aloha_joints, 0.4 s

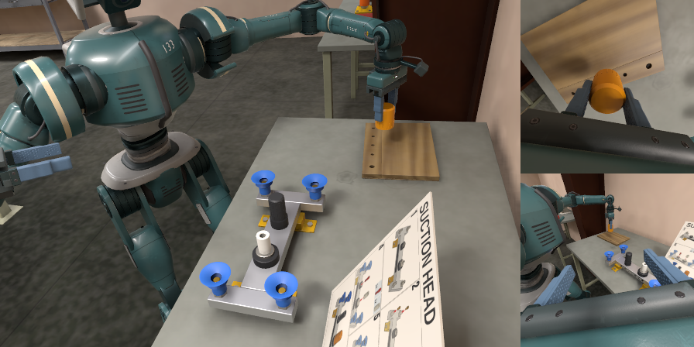R joints 2 50 37 120 -42 91 -53, 303 -274 1187, 11 98 -18, 98 -7 20, 110. L joints 80 81 -80 92 -92 90 12, 416 493 978, 0 0 -100, 1 -100 0, 48. Torso joints 420. Base. Camera 984 -350 1500, -67 48 -57, 64 75 -13
[1.391, 1.412, -1.394, 1.609, -1.598, 1.571, 0.208, 0.43, 0.036, 0.876, 0.647, 2.092, -0.738, 1.584, -0.917, 1.00, 0.420, 0.000, 0.000, 0.000]

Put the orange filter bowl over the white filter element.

[1.471, 1.275, -1.311, 1.748, -1.562, 1.740, 0.353, 0.36, 0.035, 0.876, 0.647, 2.092, -0.739, 1.584, -0.918, 1.00, 0.420, 0.000, 0.000, 0.000]
